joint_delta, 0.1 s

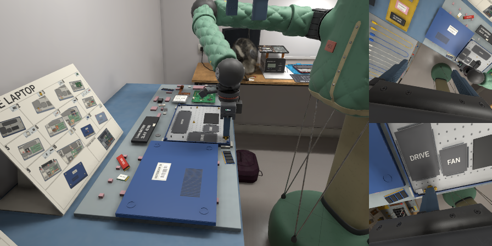R joints 98 12 -108 104 94 -72 108, 647 159 46, 0 0 -100, -31 -95 0, 0. L joints 120 61 -96 95 -74 109 -145, 740 462 446, 0 0 -100, 0 -100 0, 110. Torso joints 652. Base. Camera 921 911 467, -15 -89 -44, -98 18 -1

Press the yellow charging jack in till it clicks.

R497500500500497501501500 B500500500
